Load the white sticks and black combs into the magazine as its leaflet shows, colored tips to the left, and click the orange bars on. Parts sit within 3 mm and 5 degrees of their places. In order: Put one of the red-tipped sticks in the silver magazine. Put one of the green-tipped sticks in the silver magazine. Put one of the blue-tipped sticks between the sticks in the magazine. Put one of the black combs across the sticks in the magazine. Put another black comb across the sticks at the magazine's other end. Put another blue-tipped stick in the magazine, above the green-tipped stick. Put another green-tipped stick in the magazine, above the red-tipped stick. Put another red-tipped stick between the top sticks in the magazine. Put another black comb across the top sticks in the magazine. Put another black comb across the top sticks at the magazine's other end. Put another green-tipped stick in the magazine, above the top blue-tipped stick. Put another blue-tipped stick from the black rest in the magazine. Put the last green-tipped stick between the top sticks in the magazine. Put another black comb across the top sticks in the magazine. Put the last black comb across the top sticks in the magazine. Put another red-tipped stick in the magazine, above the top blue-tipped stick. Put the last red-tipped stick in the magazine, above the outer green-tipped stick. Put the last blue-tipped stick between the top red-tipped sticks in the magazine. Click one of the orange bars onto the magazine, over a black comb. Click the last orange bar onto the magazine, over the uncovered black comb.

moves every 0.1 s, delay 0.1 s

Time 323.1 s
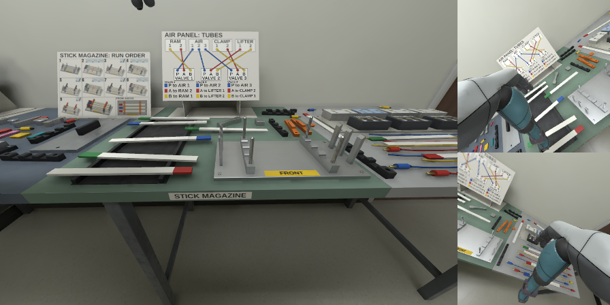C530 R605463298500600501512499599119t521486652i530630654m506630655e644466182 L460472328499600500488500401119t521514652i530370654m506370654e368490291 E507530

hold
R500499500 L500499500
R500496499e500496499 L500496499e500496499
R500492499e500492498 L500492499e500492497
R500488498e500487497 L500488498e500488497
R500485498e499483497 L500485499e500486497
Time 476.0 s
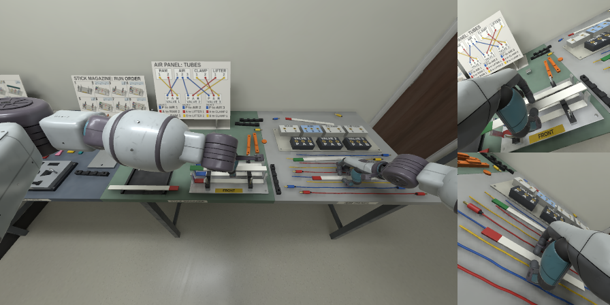C548 R634653349500600500501500600005t525539633i527575634m509555582e672545228 L504623342510600500506499400005t525461635i528427636m509444578e385553319 E500548

hold
hold
L501501501
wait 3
L500503501500500499500
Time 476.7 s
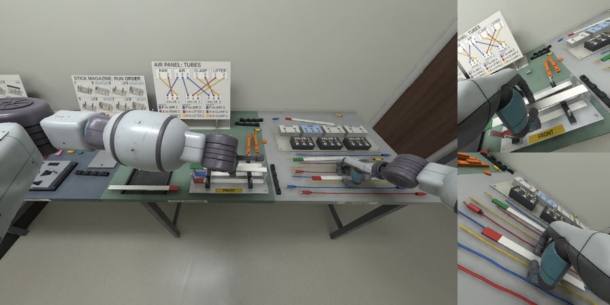C548 R634653349500600500501500600005t525539633i527575634m509555582e672545228 L504623342509600500506499400005t525461634i528427636m509444578e385553319 E500548

L499505501500501497500
L499509501500502495500
Rt501505498i500495498m500501499 L499511500499502494500
L499514500499502494500
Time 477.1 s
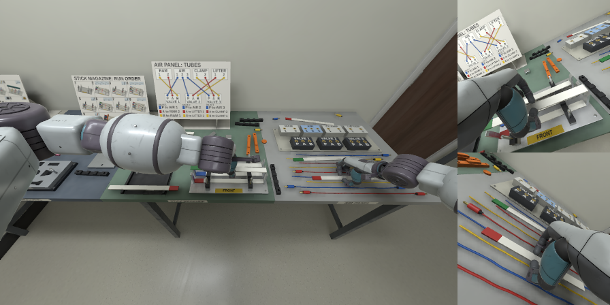C548 R634653349500600500501500600005t525539633i527575634m509555582e672545228 L504625342514599500505499400005t525461634i528427636m509444578e383555317 E500548

L499515500500501495500
Rt501506498i501494498m500500498 L500517500e495510494
L500519500e498509497
L500520501500500499500e500510497
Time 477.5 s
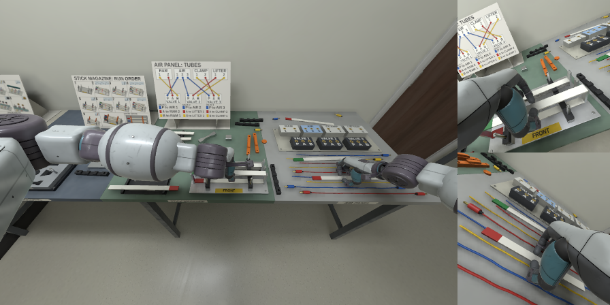C548 R634653349500600500501500600005t524539633i527575634m509556580e672545228 L504631342519598499503499400005t525461634i528427636m509444578e379560314 E500548

L500523500e500513497
L500521501e501511498
L501519500
L500515500
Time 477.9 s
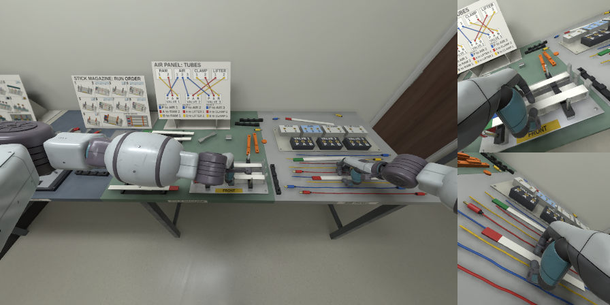C548 R634653349500600500501500600005t524539633i527574634m509556579e672545228 L504640342520598499503498400005t524461634i528427636m509444578e380564313 E500548

L500509500
hold
hold
hold
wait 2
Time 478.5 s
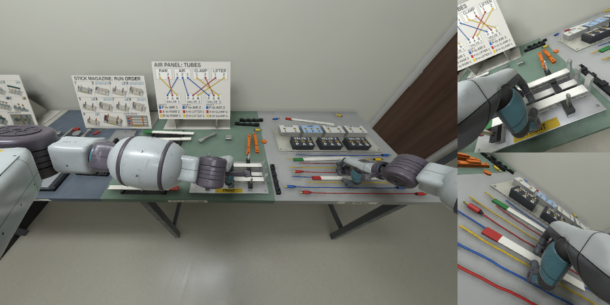C548 R634653349500600500501500600005t524539633i527575634m509556579e672545228 L504643342520598499503498400005t525461634i528427636m509444578e380567312 E500548

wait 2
R501501499 Lt501495498i500504499
R501497499 Lt500501500i500501500
R500487500 Li500499500
R500476501500500499500
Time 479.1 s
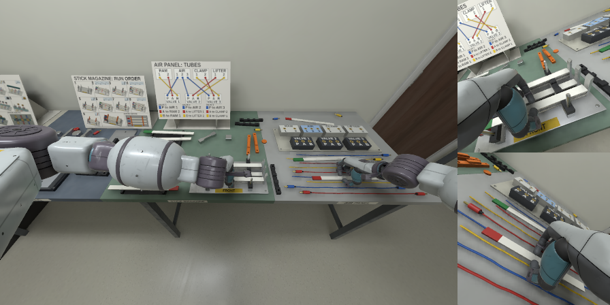C548 R634652349500600500501500600005t525539633i527574635m509556579e672545227 L504643342520598499503498400005t525461634i527427637m509444578e379567312 E500548

R498465500 L500501500t500502500i500498499
R496458500500500499500 Lt500502500i500498500
R488452501500500499500 Lt500506501i499495500m500500501
R478452501 Lt500503500i499494500m500501506
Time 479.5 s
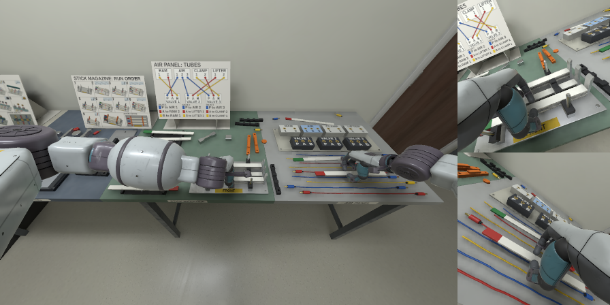C548 R633640349501600500501500600005t525539633i527574635m509556579e672541223 L504643342520598499503498400008t525463634i527425636m509444578e379567312 E500548

R465456500 Lt500501499m500500507
R455461501 L500499500t500498499m500500507
R445471501 L500491500t500498499m500500507
R440482501 L500481500m500501506
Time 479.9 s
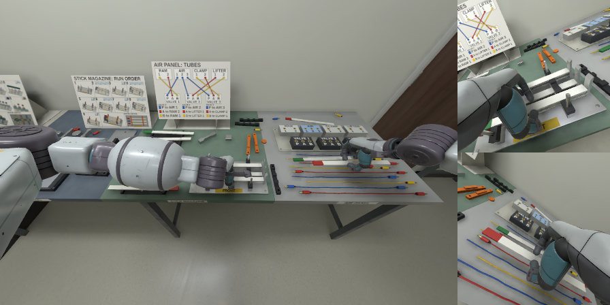C548 R621622349502600500501500600005t525539633i527574635m509556579e672540223 L504643342520598499503498400013t524466634i526420636m509445586e380567312 E500548

R435492501500501499500 L499470501500501500500m500501505e496481502
R433498501e492518545 L496464501500502501500e493473502
R431500502e489518551 L486464501500507501500
R431501501499500500500 L472471499500512502500
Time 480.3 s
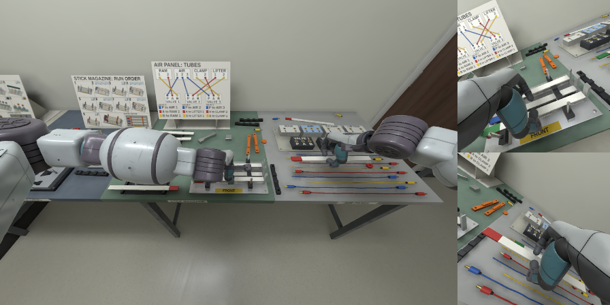C548 R596617349502600501502499600005t525539633i527574635m509556579e670546236 L503632342520598499502499400011t524464633i526420636m509446592e378560312 E500548

R430500500499501500500 L454482499500519502500
R431500500 L442490498501525503500e438472444
R432500500 L435494497501529503500e437470434
R434500501 L435493497501529502500e445471432
